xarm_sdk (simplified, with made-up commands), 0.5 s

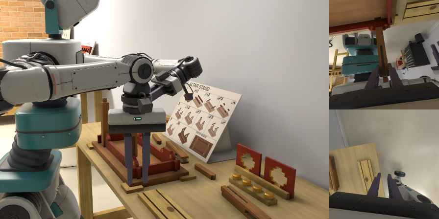R 309 -420 157, 0 0 -100, -100 0 0, 25. L 318 -82 257, -84 -28 -47, 31 -95 0, 30. Base. Camera 260 -1156 494, 15 96 -22, 99 -15 1
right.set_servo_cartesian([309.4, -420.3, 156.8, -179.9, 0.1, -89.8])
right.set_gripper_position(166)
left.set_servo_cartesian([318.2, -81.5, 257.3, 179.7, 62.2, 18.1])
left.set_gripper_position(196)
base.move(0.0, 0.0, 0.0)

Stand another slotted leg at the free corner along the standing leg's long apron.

left.set_servo_cartesian([318.1, -80.5, 217.7, 179.7, 62.2, 18.0])
left.set_gripper_position(130)
